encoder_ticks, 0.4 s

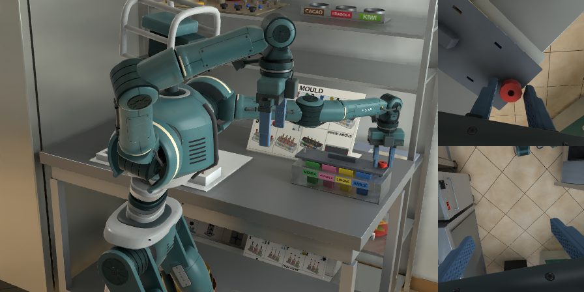R joints -16 141 43 82 -41 108 -153, 387 -294 492, 0 0 -100, 0 100 0, 110. L joints 86 17 86 28 96 89 64, 569 532 123, 0 0 -100, 95 32 0, 39. Torso joints 420. Base. Camera 680 -1477 930, -30 88 -36, 94 33 2
1870,3656,2533,2982,1581,3277,312,110,3028,2238,3023,2363,3146,3063,2779,39,420,0,0,2048

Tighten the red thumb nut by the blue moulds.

1870,3657,2533,2982,1581,3277,312,110,3031,2238,3036,2365,3134,3060,3354,39,420,0,0,2048
